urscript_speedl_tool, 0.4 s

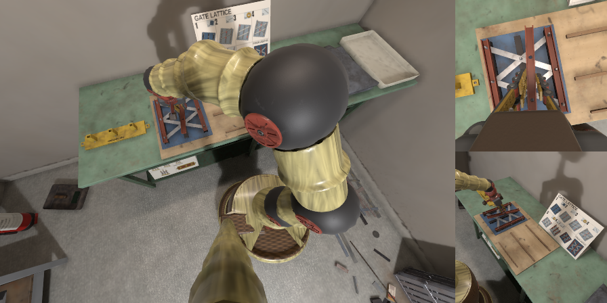R -221 601 458, -7 93 37, 98 0 17, 22. Base. Camera 711, 0 93 36, 100 0 0

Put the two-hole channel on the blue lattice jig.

speedl(in_tool([-0.007, -0.044, 0.054, 0.10, 0.09, -0.32]), a=5)
rq_move(225)
set_base([0.000, 0.000, 0.000])
